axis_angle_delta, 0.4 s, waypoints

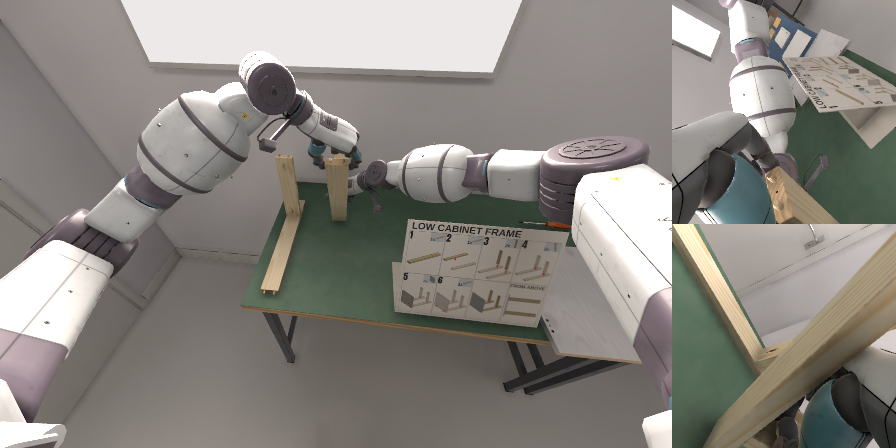R 851 17 928, 54 9 -84, 0 99 11, 0, tips 25 48 132, 28 66 135, 9 55 81. L 662 20 1204, 46 -1 -89, 2 100 -1, 34, tips 22 -22 153, 22 -95 155, 8 -56 78. Base. Head 2 46. Camera 124 3 1539, 70 3 -72, 4 -100 0

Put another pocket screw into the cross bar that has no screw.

right position: -0.1 0.0 -0.1; rotation: -0.04 1.00 0.00 1.0; thumb: 0.0 0.2 -0.1; index: 0.0 -0.2 -0.1; middle: 0.0 -0.1 0.1
left position: 0.0 0.0 0.0; rotation: 0.37 -0.85 0.36 0.2; gripper: 1.9; thumb: 0.1 -2.6 -0.6; index: 0.3 2.6 -0.5; middle: 0.0 0.0 0.0
base: 0.0 0.0 0.0
